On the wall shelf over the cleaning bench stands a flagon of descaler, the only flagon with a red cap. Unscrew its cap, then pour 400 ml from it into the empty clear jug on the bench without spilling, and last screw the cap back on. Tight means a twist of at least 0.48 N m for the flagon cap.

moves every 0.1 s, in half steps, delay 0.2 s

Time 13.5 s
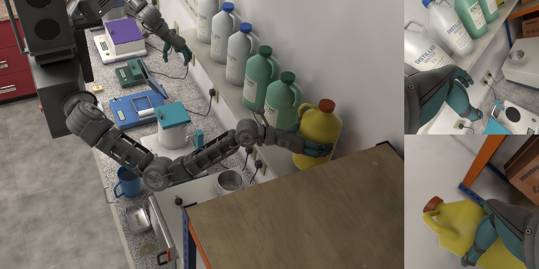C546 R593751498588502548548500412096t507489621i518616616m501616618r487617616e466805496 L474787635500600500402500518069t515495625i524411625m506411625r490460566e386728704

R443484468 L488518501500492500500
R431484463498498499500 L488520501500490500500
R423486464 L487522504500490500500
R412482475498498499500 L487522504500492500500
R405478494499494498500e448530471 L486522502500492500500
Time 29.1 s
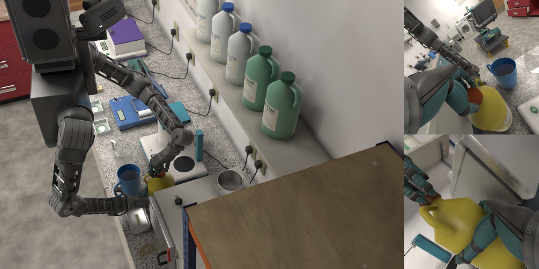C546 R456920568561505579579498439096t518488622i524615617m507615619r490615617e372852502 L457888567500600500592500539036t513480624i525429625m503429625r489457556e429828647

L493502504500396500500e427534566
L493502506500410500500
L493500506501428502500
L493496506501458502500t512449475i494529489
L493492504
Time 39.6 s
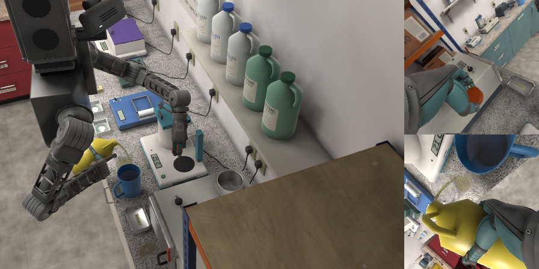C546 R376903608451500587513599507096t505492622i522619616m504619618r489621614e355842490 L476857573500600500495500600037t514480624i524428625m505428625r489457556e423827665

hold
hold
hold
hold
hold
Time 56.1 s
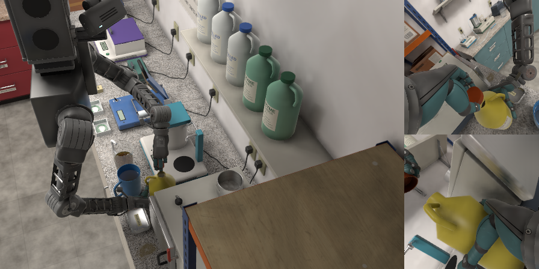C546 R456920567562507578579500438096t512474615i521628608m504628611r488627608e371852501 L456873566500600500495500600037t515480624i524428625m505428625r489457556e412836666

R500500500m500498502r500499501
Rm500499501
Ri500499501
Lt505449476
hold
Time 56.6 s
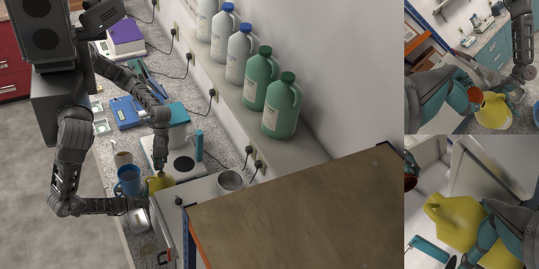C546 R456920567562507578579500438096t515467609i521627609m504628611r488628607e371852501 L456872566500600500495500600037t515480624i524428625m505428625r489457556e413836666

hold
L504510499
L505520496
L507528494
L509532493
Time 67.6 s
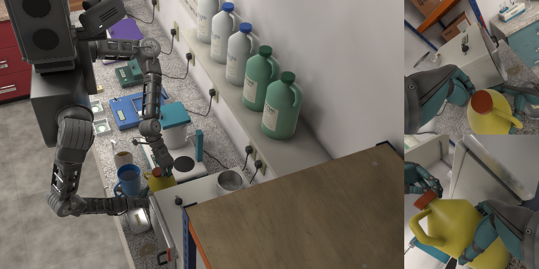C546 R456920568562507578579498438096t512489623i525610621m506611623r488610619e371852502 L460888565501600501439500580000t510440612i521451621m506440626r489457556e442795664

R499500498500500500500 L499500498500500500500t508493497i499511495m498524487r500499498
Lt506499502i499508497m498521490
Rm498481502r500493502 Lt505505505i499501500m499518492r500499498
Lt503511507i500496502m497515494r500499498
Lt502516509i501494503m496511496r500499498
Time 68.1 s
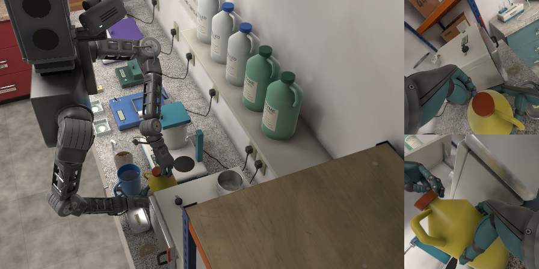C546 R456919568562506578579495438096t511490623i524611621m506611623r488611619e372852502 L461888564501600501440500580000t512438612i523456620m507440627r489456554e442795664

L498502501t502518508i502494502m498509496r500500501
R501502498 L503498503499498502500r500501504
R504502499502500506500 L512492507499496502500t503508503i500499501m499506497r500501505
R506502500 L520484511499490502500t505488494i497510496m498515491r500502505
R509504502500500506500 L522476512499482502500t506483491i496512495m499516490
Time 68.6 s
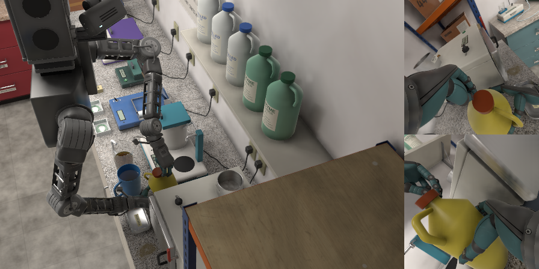C546 R457919568562506578579496438096t512490623i524611620m505612623r487610619e372852502 L461887565501600500440500580000t512451620i524448624m507444627r489457554e442794664

R511502503500500506500 L521470517498474501500t504499499i500498500m501501496r500501503
R516500504502500506500 L516470520500466500500t502528505i502477503m504478502r501501505
R514498506501500504500t501551497i500471505m503480502 L504476522500462500500t501543505i503467501m504465502r500501506
R517498508501500502500 L498484521500462500500t500540505i500472501m502469502r500501505
R519498507501500502500t499551497i500471505 L493490519499462498500i499483499
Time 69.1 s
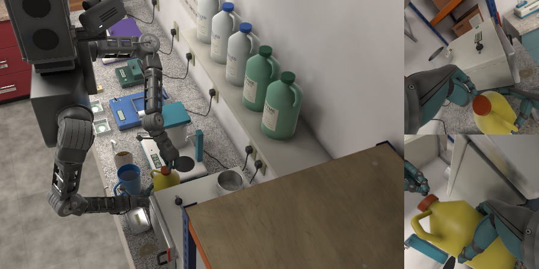C546 R459921568561510578579500438096t515490623i521611620m502612623r487611619e372852502 L466881569499600500426500568000t515453620i524443625m504445624r490459561e441793668

R517498508501500502500t499534502i500481505m501487502r500495502 L491494513499460498500
R512498505t500508502i500496502m500497501r500499500 L494500508500452500500
Rt501498500i499502499m499501499r500501499 L501500502500444500500
Rt501497499i499504497m499504497r500504498 L500500500500438500500
R503500503t501496499i499507495m500507495r500506496 L499500498500436500500
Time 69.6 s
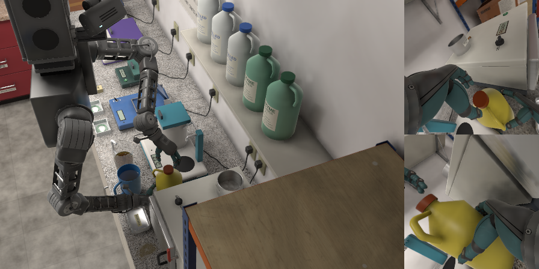C546 R462921569561512578579502438096t514489623i522611620m504612623r488611619e372853503 L465878573500600499406500534064t515492625i524413625m506414625r490460566e438799669

R506500507t501485492i500516488m500517487r500514489 L500500500502438499500
R507498510t503477483m501514489r500512491 L500500500502442499500
R507496517500498500500t499484487m501507494r500509493 L500500500502454499500
R507496519t498494494i500501500r500504498 L500502500500468500500e504510470
R509496518500498500500t499501500r500502499 L500500500500484500500
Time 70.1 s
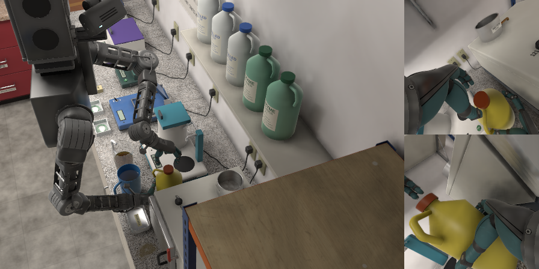C546 R463921571561511578579502438096t516472615i521626610m503627611r488624610e373853504 L465878573500600499403500477064t515493625i524413625m506414625r490460566e438810657

R509496516500498500500 L500500500
R505498509
hold
hold
Ri500499500m500495504r500495504 L502510499m500501500
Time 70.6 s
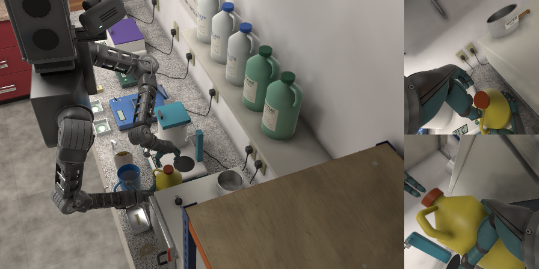C546 R465920575560511579580502440096t515466609i521627610m504627611r487628607e374854506 L465878573500600499407500463064t515493625i524413625m506414625r490460566e439811654

R502500499 L503522497t501488499i499506500m500506499r500500499
Rm500495504r500495504 L501530496t500498500i500502500m500502500r501500500
Ri500501500m500495504r500495504 L501530496t501484498i499509499m500509498r500500499
R502500499m500496504r500495504 L501526498t499505500i500499500m500498500r500500501
R504500499m500495504r500495504 L502520499
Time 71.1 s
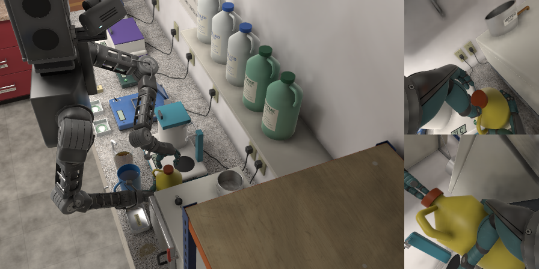C546 R465920575560511579580502440096t515466609i521626610m504623614r488623611e375854506 L465882572500600499407500463054t516486625i523417625m506418625r490460566e438813652

Rt500502501i500498501m500499500r500498501 L502512499
Rt500507504i500496502m500499499
Rt500508506i500495503r500499500 L500500500
Rt500507505
Rt500504503m500497501r500498501
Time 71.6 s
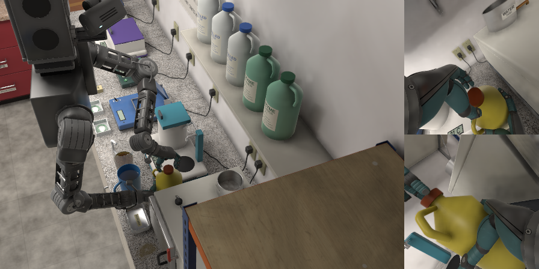C546 R465920575560512579580502440096t515466608i521625611m504619617r488619615e375854506 L465887572500600499407500463060t514491625i523416625m506416625r490460566e438814651

Rt499502501
Rt499501501i499500500m500498501
R502498499t500501500i500501500m500499500r500499500
R501500498t500499499i500501499m500502499r500502499
R499500496t500497497i501503497m500504497r500504497
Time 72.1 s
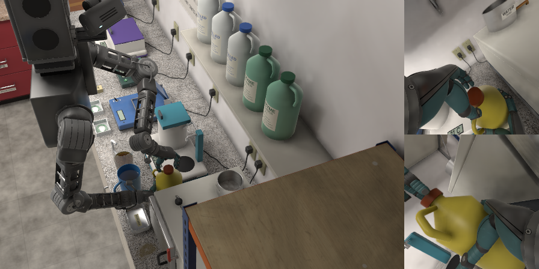C546 R465920575560512579580502440096t515469611i521622613m504619617r488618615e375854506 L465887572500600499407500463060t514491625i523416625m506416625r490460566e438814651

Rt500498497i500504496m500506495r500506496
hold
R501500498t500499500i500498503m500496504r500495504
Rt500499500i500498503m500496504r500494504
Ri500496504m500496504r500494504
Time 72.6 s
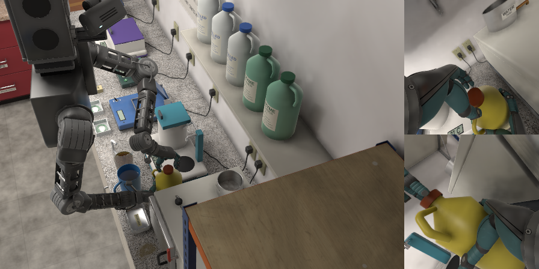C546 R465920574560511579580502440096t515465607i521627609m504624613r488623611e374854505 L465887572500600499407500463060t514491625i523416625m506416625r490460566e438814651

Rt500499499i500494504m500494504r500494504
Ri500494504
Ri500495504m500494504r500495503
Ri500496503m500495503r500499500
Ri500496503m500499500
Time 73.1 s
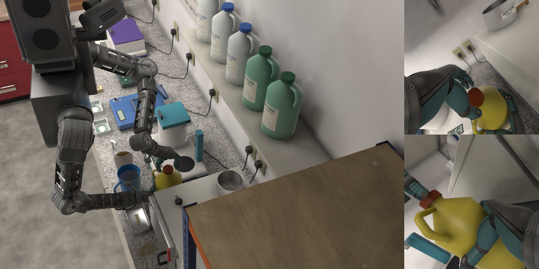C546 R465920574560511579580502440096t515464607i521620615m504617620r488615617e374854505 L465887572500600499407500463060t514491625i523416625m506416625r490460566e438814651

Rt500505503i500497501m500497500r500498501
Rt500505504m500498500r500499500
hold
Rr500498501
Rt499503502m500497501r500499500
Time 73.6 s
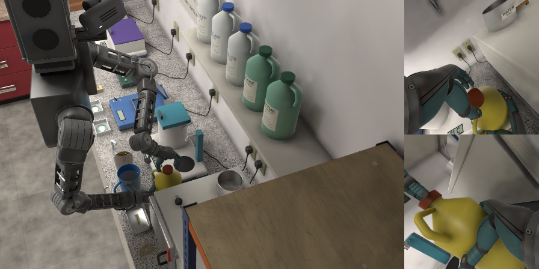C546 R465920573560511579580502440096t515464607i521617617m504614621r488614618e374853505 L465887572500600499407500463060t514491625i523416625m506416625r490460566e438814651

hold
Rt499502501r500498501
R501500502r500499500
hold
R501500502
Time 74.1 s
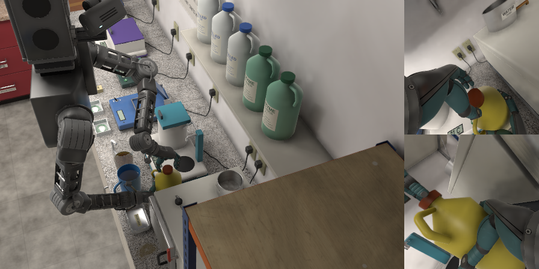C546 R465920573560512579580502440096t515466609i521617617m504614621r488614617e374853505 L465887572500600499407500463060t514491625i523416625m506416625r490460566e438814651

hold
R500500500
hold
hold
R501500502t499501500
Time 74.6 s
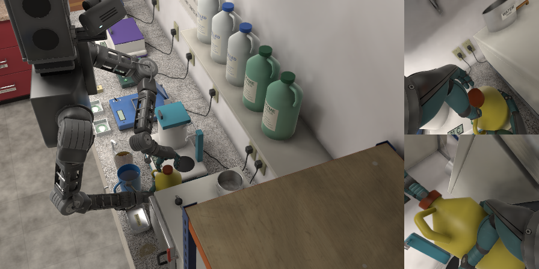C546 R465920573560511579580502440096t515465608i521617617m504614621r488614617e374853505 L465887572500600499407500463060t514491625i523416625m506416625r490460566e438814651

hold
Rt500501500i500499500m500499500
Rt500501501i500501500m500501500r500501500
Rt500498498i500503498m500502498r500503498
Ri500504497m500504497r500504497
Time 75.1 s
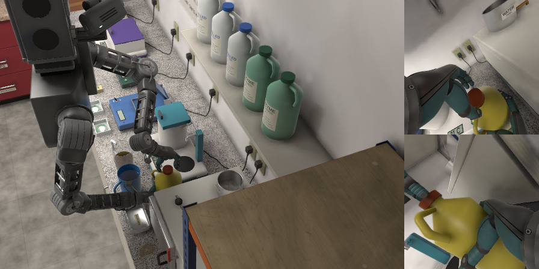C546 R465920573560511579580502440096t514465607i521617617m504615621r488614617e374853505 L465887572500600499407500463060t514491625i523416625m506416625r490460566e438814651

Ri500511490m500515487r500512490
Rt501500500r500511492
Ri500507494r500510492
Rm500503498r500506496
R500500500
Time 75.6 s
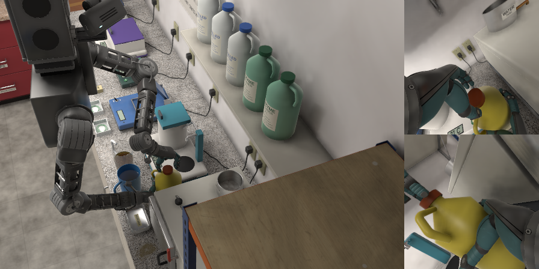C546 R464920573560511579580502440096t514463605i521627608m504628610r487625609e374853505 L465887572500600499407500463060t514491625i523416625m506416625r490460566e438814651

R496500501t501501500
R494500502
R494500500t500501501r500500499
hold
R498500499t499500500
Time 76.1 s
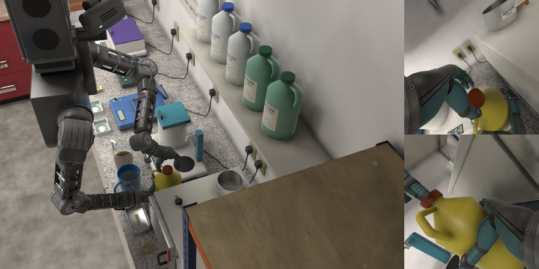C546 R464920573560511579580502440096t516463606i521629607m504631608r487631605e374853505 L465887572500600499407500463060t514491625i523416625m506416625r490460566e438814651

Rt500504505i500495505m500494505r500495504
hold
Rm500494505r500496504
Rt500503502i500495504m500494504r500496504
Rt500503502i500495504m500495504r500496504
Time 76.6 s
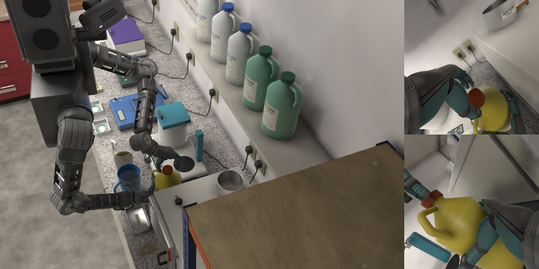C546 R463920573560511579580502440096t515466609i521627609m504628611r487628606e373853504 L465887572500600499407500463060t514491625i523416625m506416625r490460566e438814651

Rt500503502i500495504m500495504r500495504
Rt500503502i500495504m500495504r500495504
Rt500503502i500501500m500495504r500495504
Rt499503502i500501499m500494504r500495504
Rt499503502m500499500r500494504
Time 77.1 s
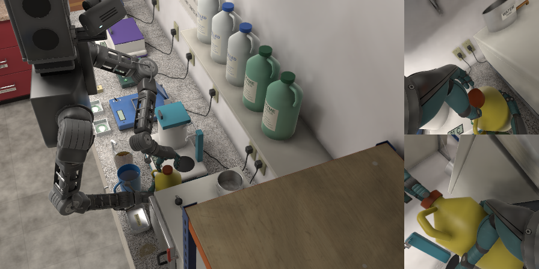C546 R463920573560511579580502440096t516472614i521621615m504619618r487621613e373853504 L465887572500600499407500463060t514491625i523416625m506416625r490460566e438814651

Rt500503502r500493504
Rt500504502r500498500
Rt500504502
Rt500504502
Rr500499500
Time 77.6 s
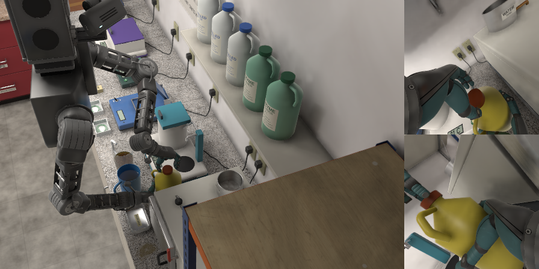C546 R463920573560511579580502439096t515476617i521622614m504618619r487616617e373853504 L465887572500600499407500463060t514491625i523416625m506416625r490460566e438814651

Rt500502501r500499500
hold
Rr500499500
Rr501500500
Rt501499500i500499500
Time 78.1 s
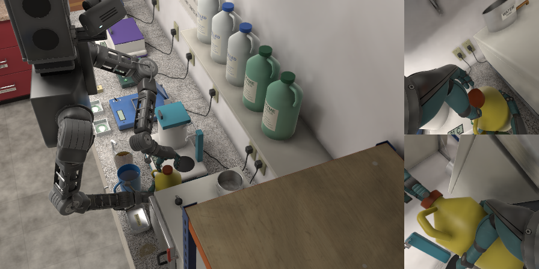C546 R463920573560511579580502440096t515481619i521622614m504618619r487617615e373853504 L465887572500600499407500463060t514491625i523416625m506416625r490460566e438814651

Rt501517505i499489505m500492502r500498501
Rt502538506i499478508m500486503r500494502
Rt503551502i499472508m500481503r500492503
Rt502547502i499473507m500481503r500491503
Rm500481503
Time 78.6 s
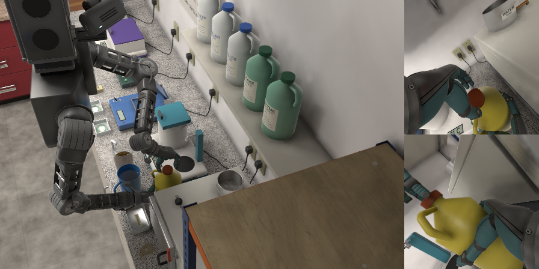C546 R463920573560511579580502440096t516487621i521618616m504617619r488617615e373853504 L465887572500600499407500463060t514491625i523416625m506416625r490460566e438814651

Rm500481503
R501500502
Rt501546501 L500502500
L496506499
L491510498
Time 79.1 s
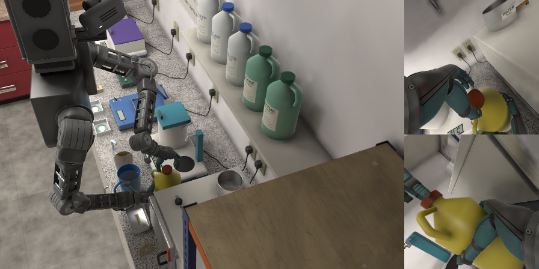C546 R463920573560511579580501440096t516487621i521616616m504616619r488615616e373853504 L465887572500600499407500463060t514491625i523416625m506416625r490460566e438814651

Rt500548501i500477506 L493508498
hold
R506500498
Lt501495500i500505500m500505500
hold
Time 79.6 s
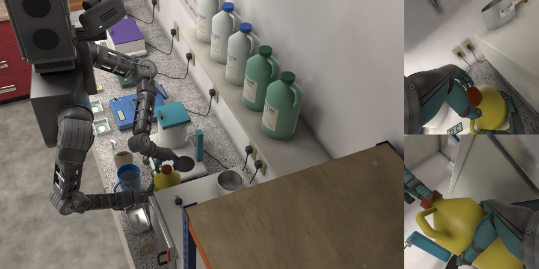C546 R462920574560511579580501440096t516487621i521615617m504615619r488615616e373853504 L463889571500600499407500463060t514491625i523416625m506416625r490460566e437815651

Lt500495500i500505500m500505500
Lt500496500i500505500m500505500
Lt500496500i500505500m500505500
Lt500496500i500505500m500505500
Lt500496500i500505500m500499500
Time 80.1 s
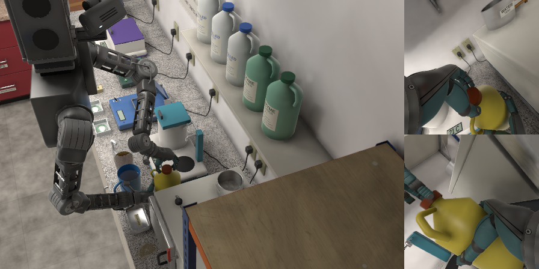C546 R462920574560511580580501440096t516487621i521615617m504615619r488615616e373853505 L463889571500600499407500463048t515485625i523422626m506422625r490460566e437815651

Lt500496500i500502500
Lt500500499m500501500
Lt501479495i499511497m500512497r500500498
Lt504461486i498522494m500521493r500500497
Lt506450477i497528491m499526490r500500497
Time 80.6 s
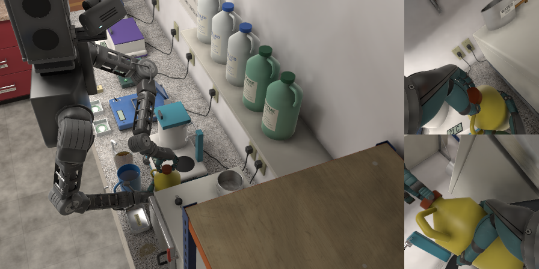C546 R462920574560511580580502440096t516487621i521615617m504615619r488615616e373853504 L464889572500600499407500463042t515482625i524425626m506423625r490460566e437815651

Rt499548501i499478506m500482503r501493503 Lr500500497
Lt506451476i497528490m499526489r500500497
Lr500500497
Rr501491503 Lr500500497
hold
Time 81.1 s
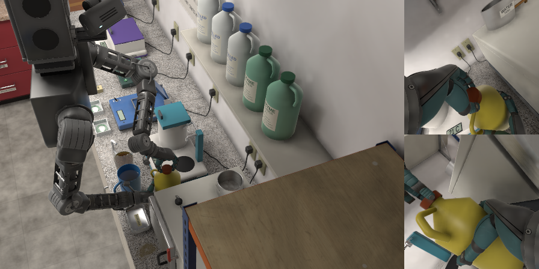C546 R462920574560511580580502440096t516487621i521615617m504615619r488615617e373853504 L464889571500600499407500463037t515478624i524427625m506425625r490460562e437815651

Lm499527490r500499497
hold
L502496499
Lr500499499
hold
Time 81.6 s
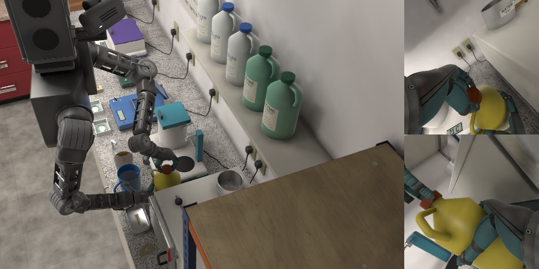C546 R462920574560511580580502440096t515487621i521615617m504615620r488615617e373853504 L464889571500600499407500463037t516478624i525428625m506425625r490459558e437815651

hold
L502496499500506500500r500499499
L500496500500514500500
L500496500500516500500
Rt498547501i500479506m500481503r500491503 L500496500500516500500
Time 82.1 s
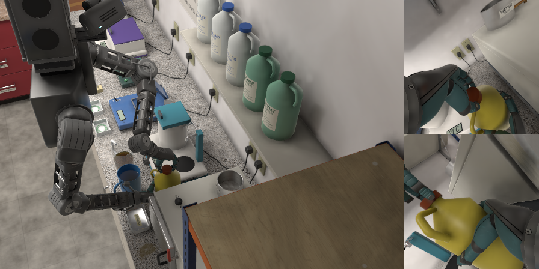C546 R463920573560511579580502440096t515487621i521615617m504615620r488615617e373853504 L464889571500600499406500465037t516478624i525428625m506425625r490458556e438815651

L499496498500516500500
L499496498500518500500
L499496496498518501500t500451476i496529490m500525489
L498498499498518501500
L497498497500518500500
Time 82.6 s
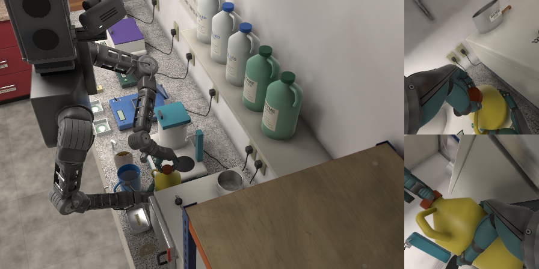C546 R463920573560511579579502439096t515487621i521615617m504615620r488615617e373853505 L464889572500600500402500479036t521479624i524427625m505427625r490457556e438812654

L497498497500518500500t497451476m500524490
L497498497500514500500
L496498499501510502500t494451476m501523490
L496498499499508502500
L498498499498508501500t492451476
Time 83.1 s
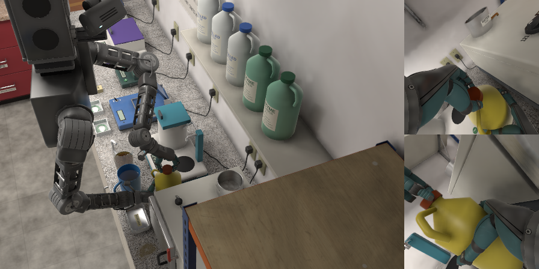C546 R463919573561511579579502439096t515487622i521615617m504615619r488615617e373853505 L464889572501600500400501491036t523478624i522427625m504428625r490457556e439809656

L497498497500510500500
L495498497500510500500
R500500500500500500500 L500500500500500500500t490451475
hold
hold
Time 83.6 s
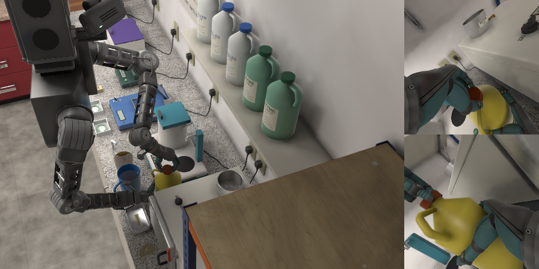C546 R463919573561511578579501438096t515487622i521615617m504615619r488615617e373853506 L464889572501600500400501496036t524478624i522426625m505428625r490457556e439809657

hold
hold
R498502501 Lt494453479i499527492m500521492
R498504501t501535503i500485505m500485503r501493503 L498500501502504501500t495478494i500512497m501510497
Rt499512502i500495502m500495501r500498501 Lt500501500i499500500m501500500
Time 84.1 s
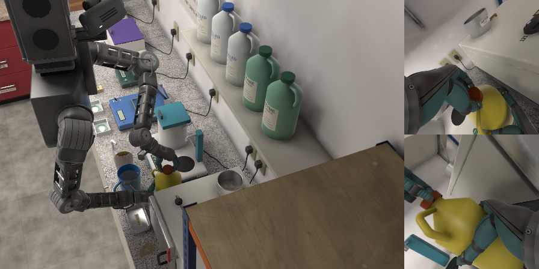C546 R463919573563511577577501437096t515487622i521615617m504615619r488615617e372853506 L464889572501600500400501493036t522478624i522427625m505428625r490457556e439809657

Rt499499499i500501499m500501499r500501499 Lt500503500i499498500m501498500
Rt499497498i500503498m500503498r500503497 Lt499505500i499496500m500496500
Rt496495497i500504496m500504496r500505496 Lt496514500i500488500m500488500r500501503
Rt498485492i499510493m500511491r500512490 L498500499t494517500i501482499m501481499r500502506
Rt501482489i500510494r499510492 Lt494512500i501487499r500503507
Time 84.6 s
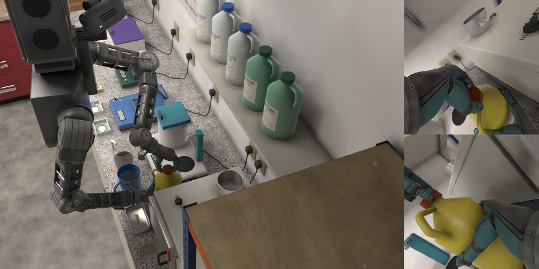C546 R463920573562511578578501438096t517486621i522617615m504617619r488616616e373853506 L464889572500600501400500494042t524481624i522423626m505425625r490457556e439809657

Rt501487491i500507496m500506496 Lt495504500i501498500m501496500r500501506
Ri500501500 Lm501503500r500500504
Rt500499498r500501500 Li500504500
R499498498 L500498500t499499500i500502500m500502500r500500502
R487492489 L500486500r500500501
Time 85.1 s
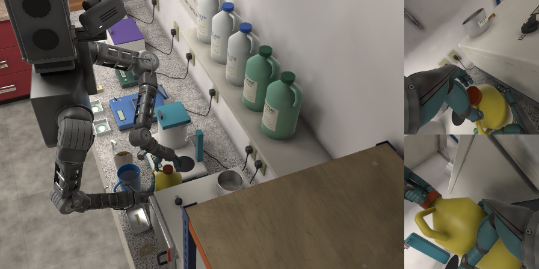C546 R463920573561511578579501438096t515466609i521628608m504628610r487628606e373853506 L464889572500600501400500495072t516496624i523410625m506409625r490460564e439809657

R471484477 L500470500
R453476467 L502458499
R445466466 L504450499
R438456472 L505440496
R436448481 L509434495
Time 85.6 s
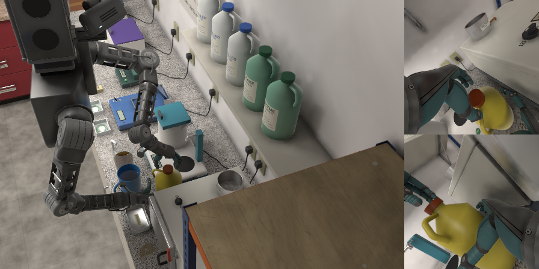C546 R457917569561511578579501438096t515466608i521627609m504628610r487629606e367851501 L464883572500600500400500495069t515495624i523412625m506411625r490460566e440806658

R437442491 L513434496
R440440500 L513436496
R444440508 L512440497
R451444512 L509448495e504482501
R462454511 L509458495
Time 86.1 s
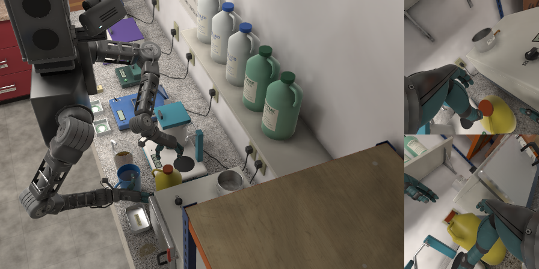C546 R441903565561512578578501438096t515466608i521627609m504628610r487629606e350840492 L467866571500600501400500495069t515495624i523412625m506411625r490460566e443797659

R469464509 L508468498
R483480505 L504482499
hold
hold
hold
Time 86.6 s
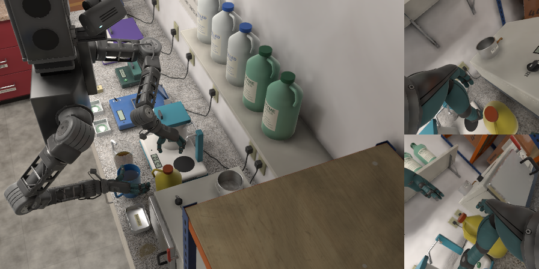C546 R431891567562512578578501438096t515466608i521627609m504628610r487629606e342832490 L469856570500600501400500495069t515495624i523412625m506411625r490460566e444793660

hold
hold
L500502500
hold
hold
